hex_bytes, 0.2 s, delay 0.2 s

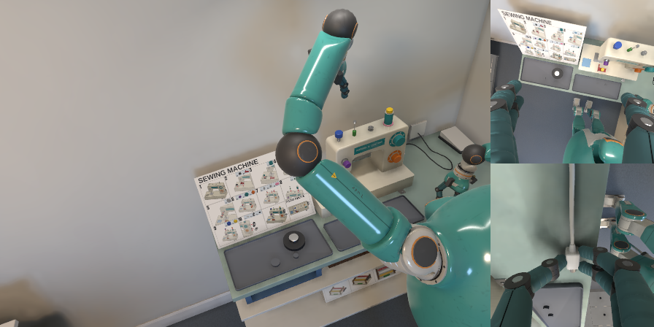R 574 1112 889, -29 95 -10, 31 0 -95, 12, tips 0 -14 145, 12 15 146, -12 15 146. L 122 537 822, -14 96 24, 90 2 44, 126, tips 0 75 145, 12 -74 147, -12 -74 147. Base. Camera 1136, -11 65 75, 99 17 0

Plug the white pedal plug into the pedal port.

8365E57167E5801809FFA800800800800800800800800800800800800800800800000800800800800800800800800800800800800
